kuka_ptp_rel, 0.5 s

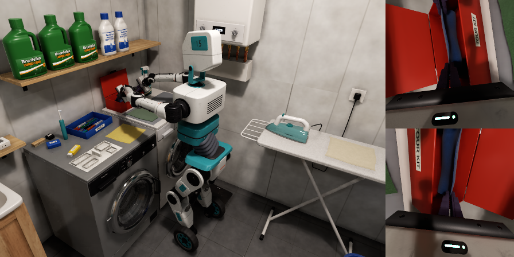R joints 86 15 -96 37 71 -34 119, 838 -187 81, 78 8 -62, 62 7 78, 5. L joints 85 -2 -97 30 71 -31 133, 817 -3 84, 77 -26 -58, -62 -6 -78, 5. Torso joints 328. Base. Camera -746 1199 939, 49 -71 -51, -81 -58 3

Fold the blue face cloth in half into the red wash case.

R: PTP_REL {A1 0.59, A2 -0.49, A3 1.67, A4 -0.92, A5 4.08, A6 -6.89, A7 -4.73}
R: GRIP(0.0)
L: PTP_REL {A1 0.21, A2 0.02, A3 3.24, A4 -0.27, A5 5.16, A6 -6.13, A7 -4.76}
L: GRIP(0.0)
